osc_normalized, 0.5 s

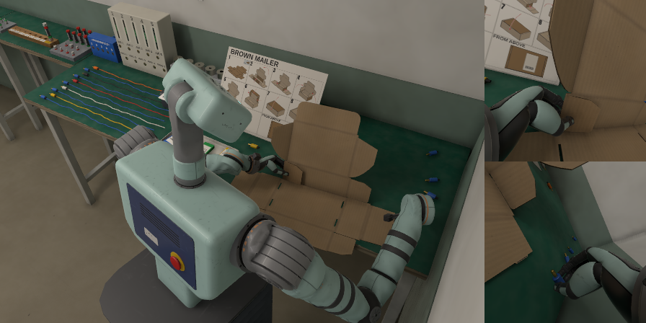R 596 -328 52, 24 -19 -95, 90 41 15, 9, tips 12 28 104, 17 50 105, 3 50 105. L 487 91 35, 29 -84 -46, -91 -40 15, 0, tips 12 -36 102, 18 -47 105, 2 -47 104. Base. Camera -279 -512 1037, 49 53 -70, 70 -72 -5

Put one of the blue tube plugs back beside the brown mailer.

[-0.323, -0.055, -0.200, 0.000, 0.000, 0.000, 1.00, -0.001, -0.022, 0.008, 0.003, 0.013, 0.003, 0.006, -0.004, -0.006, 0.000, 0.000, 0.000, 0.000, 0.000, 0.000, 1.00, 0.000, 0.000, 0.000, 0.007, 0.006, 0.000, 0.002, 0.009, 0.000, 0.000, 0.000, 0.000]
